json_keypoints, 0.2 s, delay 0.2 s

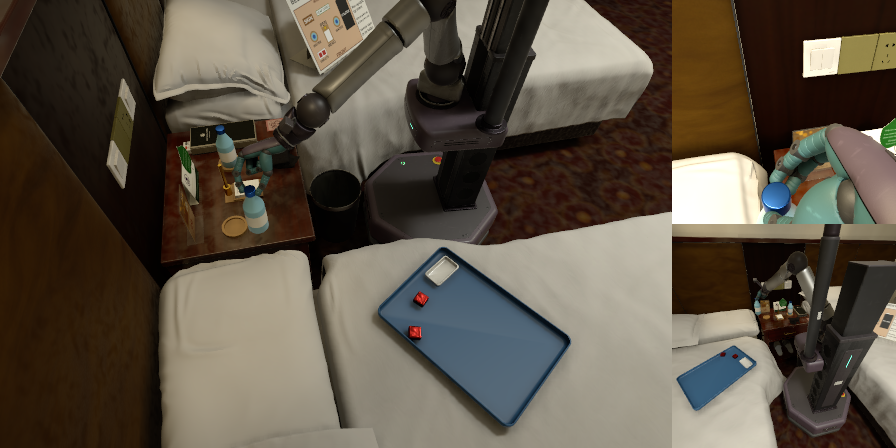R 625 392 806, 26 58 -77, 94 -34 6, 21, tips 14 28 124, 24 64 125, 6 63 125, -10 43 56, -22 42 51. Base. Camera 476 1063 1546, -5 -59 -80, -100 10 -1
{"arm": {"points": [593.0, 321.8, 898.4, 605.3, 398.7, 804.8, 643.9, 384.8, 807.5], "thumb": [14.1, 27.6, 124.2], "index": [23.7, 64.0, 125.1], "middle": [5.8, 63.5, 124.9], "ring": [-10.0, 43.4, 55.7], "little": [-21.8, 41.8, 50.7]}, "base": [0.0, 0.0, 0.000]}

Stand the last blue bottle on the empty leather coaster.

{"arm": {"points": [660.9, 257.5, 868.1, 691.7, 327.6, 774.8, 714.6, 315.0, 776.5], "thumb": [16.6, 44.9, 119.4], "index": [22.5, 56.6, 122.7], "middle": [6.3, 55.7, 121.6], "ring": [-10.4, 43.0, 55.7], "little": [-21.4, 41.6, 50.9]}}
